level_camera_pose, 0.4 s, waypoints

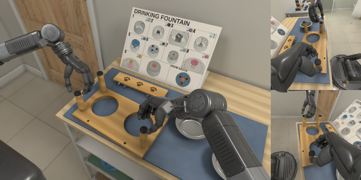R 21 533 373, -43 89 -14, -41 -5 91, 42, tips 15 19 124, 21 76 126, 4 76 125, -13 76 122, -28 77 109. L -233 545 538, -12 86 -50, -98 -4 17, 42, tips 14 -19 124, 21 -74 125, 4 -77 125, -13 -74 121, -28 -78 110. Base. Camera 681, -2 71 70, 100 2 0
R505633343457589486459495591042t500500500i500500500m500500500r500500500l500500500 L442636385488586450402496517042t500500500i500500500m500500500r500500500l500500500 B500500500

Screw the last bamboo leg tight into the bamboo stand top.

R513630356481598489424493565046t500498500i500502500m500502500r500503500l500502500 L449626396499596472404491474046t500503501i500498501r500496500l500497499
